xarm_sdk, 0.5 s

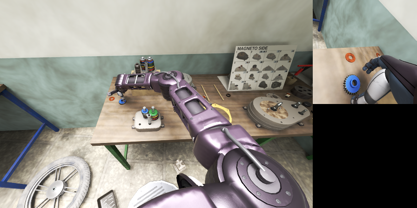R 675 -84 50, 0 0 -100, 100 7 0, 62, tips 12 2 104, 20 76 106, 6 77 105, -8 34 55, -18 33 50. Base. Head -29 49. Camera 120 -39 561, 58 -31 -75, -48 -88 0
arm.set_servo_cartesian([675.0, -84.2, 50.4, -179.9, -0.1, 93.8])
arm.set_gripper_position(649)
arm.move_thumb(12.3, 2.3, 104.4)
arm.move_index(20.0, 76.3, 105.5)
arm.move_middle(5.5, 76.5, 105.1)
arm.move_ring(-8.0, 33.7, 55.5)
arm.move_little(-18.2, 32.7, 50.3)
base.move(0.0, 0.0, 0.0)
head.move(-28.5, 48.7)

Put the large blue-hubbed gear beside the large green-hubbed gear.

arm.set_servo_cartesian([679.1, -80.6, 11.1, -180.3, 0.2, 90.5])
arm.set_gripper_position(647)
arm.move_index(20.0, 76.1, 105.5)
arm.move_middle(5.5, 76.7, 105.1)
arm.move_ring(-8.0, 33.7, 54.9)
arm.move_little(-18.0, 32.8, 49.5)
